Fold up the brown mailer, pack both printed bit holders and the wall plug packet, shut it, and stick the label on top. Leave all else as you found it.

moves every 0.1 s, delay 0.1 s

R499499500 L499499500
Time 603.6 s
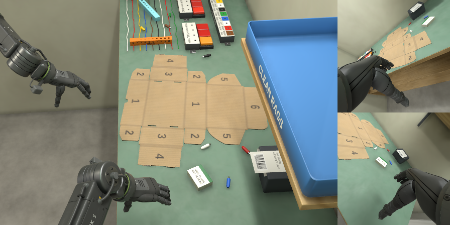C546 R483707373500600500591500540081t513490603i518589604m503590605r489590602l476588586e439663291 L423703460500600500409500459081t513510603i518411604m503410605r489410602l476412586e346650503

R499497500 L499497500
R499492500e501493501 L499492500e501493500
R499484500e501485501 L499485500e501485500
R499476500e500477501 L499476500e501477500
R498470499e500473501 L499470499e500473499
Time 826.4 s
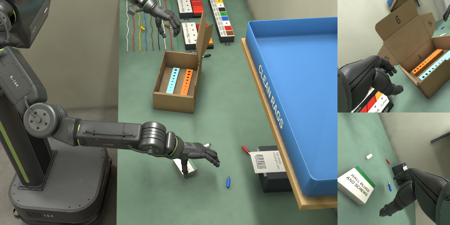C546 R520726413529593477588483544080t512493604i518586605m503586605r489586602l477584588e414686423 L498709555527593476412534532034t513484605i518438605m504437605r489437602l477435592e416690630

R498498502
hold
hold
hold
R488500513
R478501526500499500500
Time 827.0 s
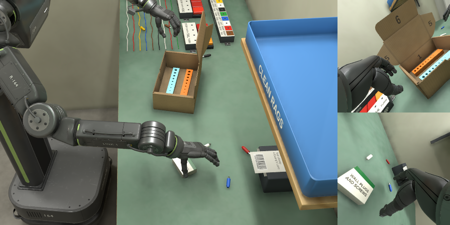C546 R520726413529593477588483544080t512493604i518586605m503586605r489586602l477584588e413686423 L498709555527593476412534532034t513484605i518438605m504437605r489437602l477435592e416690630

R469502536
R468502536
R477501526
R488501514
hold
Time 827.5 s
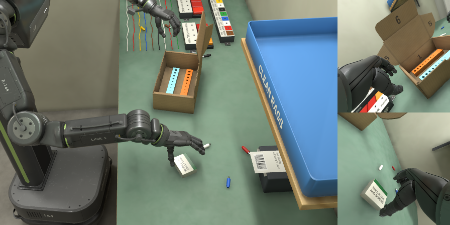C546 R509727425530593477588483544080t512493604i518586605m503586605r489586602l477584588e402691419 L498709555527593476412534532034t513484605i518438605m504437605r489437602l477435592e416690630

hold
hold
hold
hold
R488500513
R477501525
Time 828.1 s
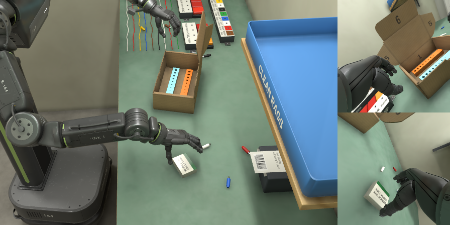C546 R508727426530593477588483544080t512493604i518586605m503586605r489586602l477584588e401691419 L498709555527593476412534532034t513484605i518438605m504437605r489437602l477435592e416690630

R468502534500499500500
R468502535
R477502525500499500500
hold
R496500504
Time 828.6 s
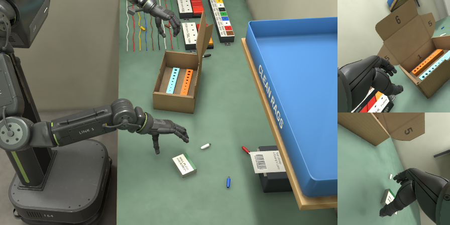C546 R497728438530593477588483545080t512493604i518586605m503586605r489586602l477584588e392694418 L498709555527593476412534532034t513484605i518438605m504437605r489437602l477435592e416690630

hold
hold
hold
hold
R499500500
hold
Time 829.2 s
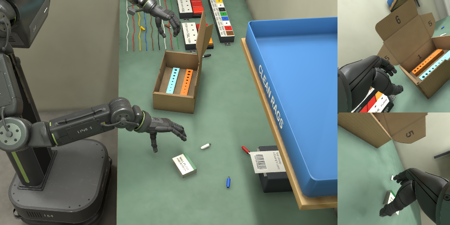C546 R497728438530593477588483545080t512493604i518586605m503586605r489586602l477584588e392694418 L498709555527593476412534532034t513484605i518438605m504437605r489437602l477435592e416690630

R500500500
hold
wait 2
R507502490t500505501i500499500m500497500r500497500l500497501
R516505480t500507501i500497500m500495500r500495500l500495502
R523508472i500496500r500495500l500495502
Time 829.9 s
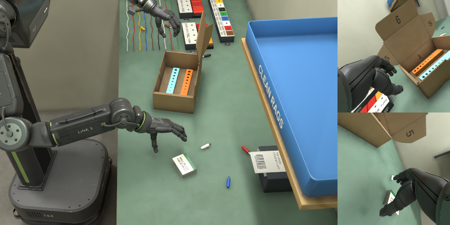C546 R498729437530593477588483545077t512495604i518585606m503584605r489585602l477582589e394694418 L498709555527593476412534532034t513484605i518438605m504437605r489437602l477435592e416690630

R524510471t500504500i500496500m500495500r500495500l500494502
R521516475t500503500i500496500m500495500r500495500l500495501
R515521481t500503500i500496500m500495500r500495500l499496500
R508518489499501499500t500504500i500496500m500495500r500495500l499499499
Ri500496500m500495500r500495500l499501499
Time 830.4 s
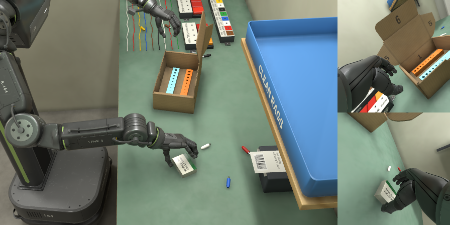C546 R508736426530593478588483545063t512502605i518578606m503577605r489577602l478569593e401693421 L498709555527593476412534532034t513484605i518438605m504437605r489437602l477435592e416690630

Rt500503500i500496500m500495500r500495500l499502498
Rt500503500i500496500m500495500r500495500
Rt500503500i500496500m500495500r500495500
Rt500503500i500496500m500495500r500495500l500498499
Rt500503500i500496500m500495500r500495500l500495500
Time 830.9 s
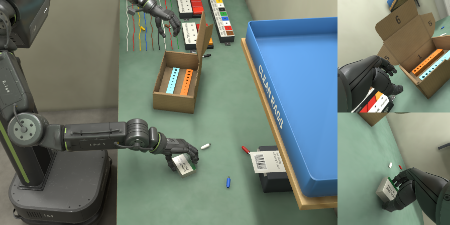C546 R508737425530592477588483545052t512506605i518572606m503569605r489569602l477570591e401693421 L498709555527593476412534532034t513484605i518438605m504437605r489437602l477435592e416690630

Rt501500500i500496500m501500500r500495500l500494500
Rt500499500i500495500m500501500r500495500l500494500
Ri500495500r500495500l500494500
Ri500495500r500495500l500495500
Rt500506500i500499500m500498500r500501500l500502500
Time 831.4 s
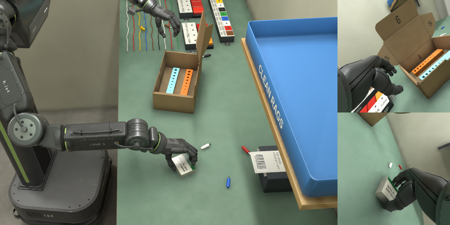C546 R508737425530592477588483545050t512505605i518567606m503569605r490562602l477561591e401693421 L498709555527593476412534532034t513484605i518438605m504437605r489437602l477435592e416690630

Rt501513499i500497499m500496499r500502500
Rt501518498i500495499m500495499
Rt501515499i500492499
R499497501t501515498i500489499m500493499r500497500l500498500
R499485501
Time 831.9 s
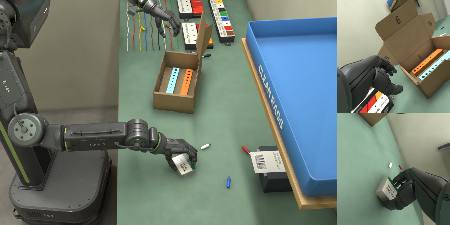C546 R508737425530592477588483545046t513509605i518567605m503568605r489563602l477564591e401693421 L498709555527593476412534532034t513484605i518438605m504437605r489437602l477435592e416690630

R500470501501499499500t501515498
R499456500502498496500
R498448502503497493500
R496448512503498491500
R493453526504499490500
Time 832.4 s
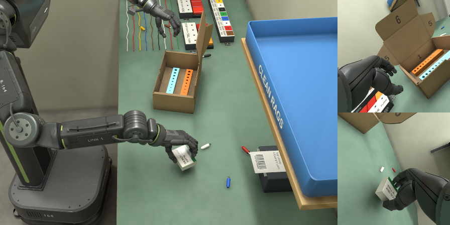C546 R508723426535591479586477546045t513509604i518566605m503567605r490560602l477562591e399689416 L498709555527593476412534532034t513484605i518438605m504437605r489437602l477435592e416690630

R490469546503501492500
R488483560502502494500
R488494569501504496500
R488497571501505497500
R488498572501506497500
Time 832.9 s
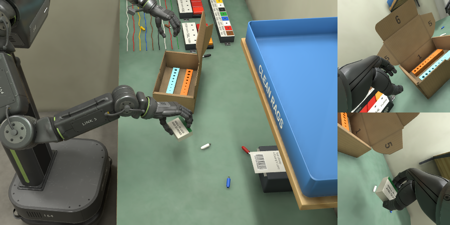C546 R504712447543588481584468543045t513509604i518566605m503567605r489560602l477562591e397697423 L498709555527593476412534532034t513484605i518438605m504437605r489437602l477435592e416690630

R489498571501506497500
R492498571501505497500
R497499570501505497500
R502499570501505498500
R507499570501505498500
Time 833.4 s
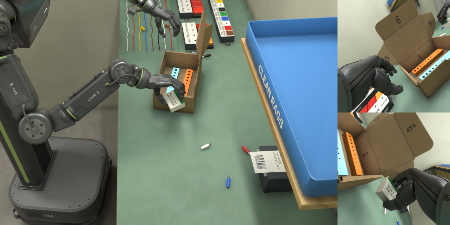C546 R501712477545587479586464535045t513509604i518566605m503567605r489560602l477562591e402709443 L498709555527593476412534532034t513484605i518438605m504437605r489437602l477435592e416690629

R509498570500505498500e525507555
R509498569500505497500e526500550
R509498569500506497500e525497550
R508498564501505497500
R505498546
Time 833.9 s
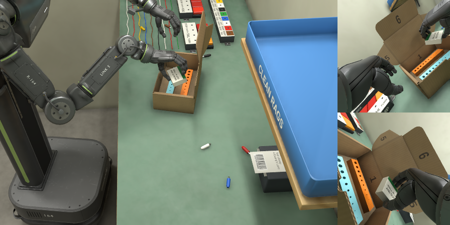C546 R504711507546585475588460527045t513509604i518566605m503567605r489560602l477562591e412710466 L498709555527593476412534532034t513484605i518438605m504437605r489437602l477435592e416690629

hold
R500499506500501499500
hold
hold
hold
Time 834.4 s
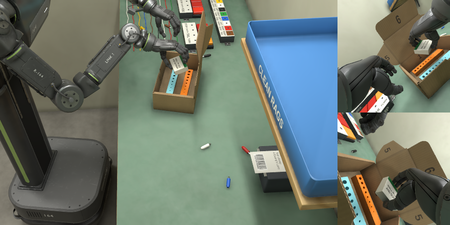C546 R505711516547585475588459525045t513509604i518566605m503567605r489560602l477562591e413710472 L498709555527593475412534532034t513484605i518438605m504437605r489437602l477435592e416691629

hold
hold
R498500498
R499500497
hold
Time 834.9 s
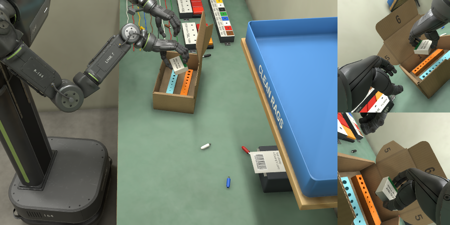C546 R505711516547585475588459525045t513509604i518566605m503567605r489560602l477562591e413710472 L498709556527593475412534532034t513484605i518438605m504437605r489437602l477435592e416690630

hold
hold
R501513499500502508500
R503526499499505515500
R504536499498507520500e514490515
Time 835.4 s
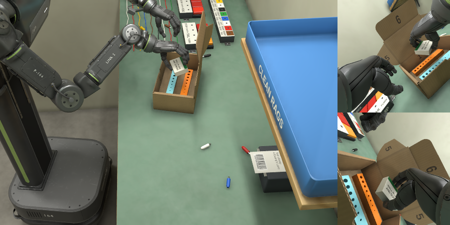C546 R506715516540588473591466523045t513509604i518566605m503567605r489560602l477562591e414709473 L498709555527593475412534532034t513484605i518438605m504437605r489437602l477435592e416690630

R504536499498507518500e518487508
R502529499499505513500e514490502
R500522498e507495499
R499517499
R499515499
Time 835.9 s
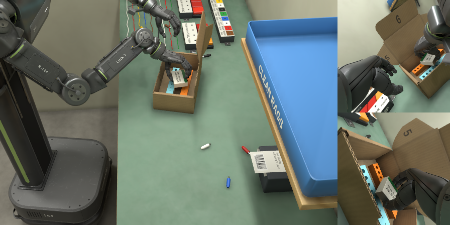C546 R507728515522592469597483517045t513509604i518566605m503567605r489560602l477562591e419706475 L498709555527593475412534532034t513484605i518438605m504437605r489437602l477435592e416691630

hold
R499505499
hold
hold
hold
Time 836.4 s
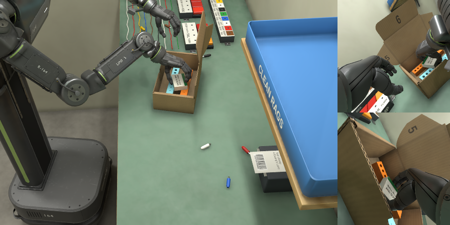C546 R507731515522593469597483518045t513509604i518567606m503567605r489560602l477562591e418707475 L498709556527593475412534532035t513484605i518438605m504437605r489437602l477435592e416690630

R498499499t500508500i499495500m501497500 Li500499500r500499500l500499500
R499498499t500499500i500499500m500499500
R499497499i500501500m500501500r500501500l500501500
R499495499t500499500i500502500m500502500r500502500l500502500
R499488500t500499500i500503500m500503500r500503500l500503500
R498481498500499498500t500498500i500503500m500503500r500504500l500504500 L501496499
R496475492501497490500t500495500i500506500m500506500r500511500l500511500 L514483498498501499500
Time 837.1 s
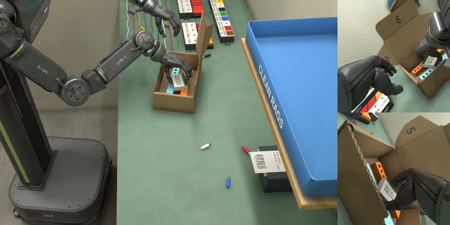C546 R507728515523592469597482518051t513506605i518570606m503570605r489563602l477565592e419706475 L498709555527593475412534532035t513484605i518437605m504437605r489436602l477435592e416690629

R493472482502493482500t500497500r500513500l500510500 L530466497496501497500
R491466474502491475500 L542454495494501496500
R489461466504490475500 L546449494493501496500
R484469454511492483500t500501500l500501500 L547448495493501496500
R480480443519492493500l500501500e466498434 L546448495493501496500
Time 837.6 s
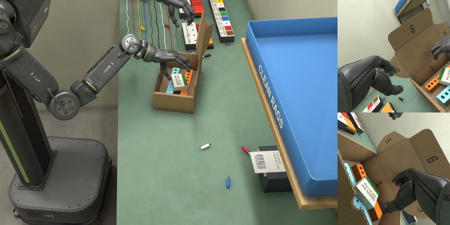C546 R505714505551583479585454526059t513503605i518575606m503575605r489576602l477575591e409711458 L515692554531590468414540530035t513484605i518437605m504437605r489436602l477435592e428685624

R477491435525492501500l500502500e462490427 L543451491494501496500
R476493433527492504500 L537456483495501497500
R479493434529493506500 L522469470497500499500
R484489438531494507500 L506483458499500501500
R495484447533498508500 L494494451501500503500
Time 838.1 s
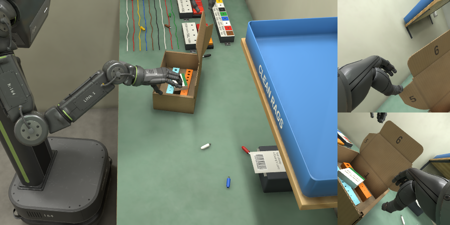C546 R496710479546587518585451517059t513504605i518575606m503575605r489576602l478575592e394703428 L528676545532587462415544529035t513484605i518437605m504437605r489436602l477435592e441678613

R505479457533502510500 L490498449502500504500
R514477467533505512500 L490499448502500505500
R518476473533506513500 L491500451502499505500e515495465
R520475476533506513500 L493499466
R520475476532506513500 L495499483
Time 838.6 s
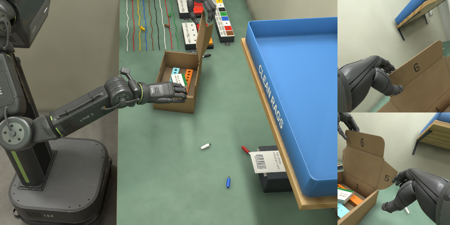C546 R502701465534575557593465490059t513504605i518575606m503575605r489576602l478575592e395694418 L525676524527590464412538529035t513484605i518437605m504437605r489436602l477435592e448677599

R520475477532506513500
R520475478532506513500
R520476479532507513500
R518477480530506512500
R512484486521505509500
